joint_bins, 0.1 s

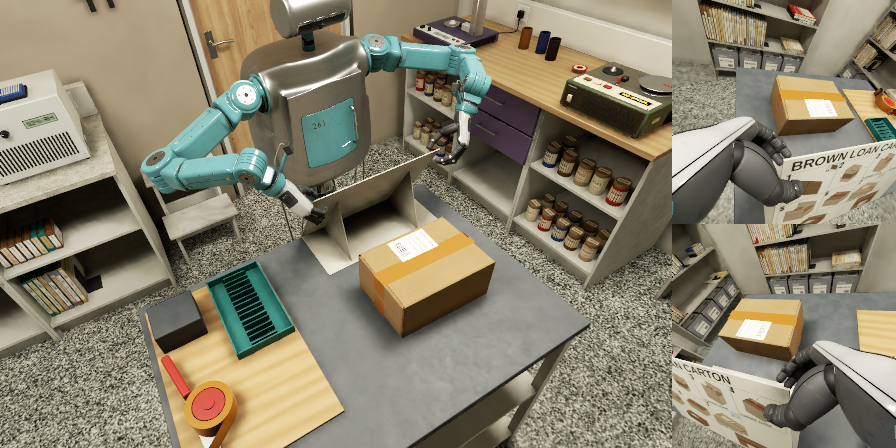R joints 45 73 -33 120 97 -70 70, 399 -228 249, -30 72 -62, 86 -8 -50, 34, tips 15 22 124, 22 71 125, 4 72 125. L joints 70 63 -62 111 101 -65 65, 433 168 248, -40 -71 -58, -86 7 51, 34, tips 15 -23 124, 21 -72 125, 4 -72 125. Torso joints 374. Base. Camera 1147 -629 972, -62 37 -69, 57 82 -7

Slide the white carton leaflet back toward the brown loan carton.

128 128 128 128 127 128 129 89 128 128 128 128 128 128 128 128 128 128 128 128 128 127 129 129 89 128 128 128 128 128 128 128 128 128 128 128 128 128
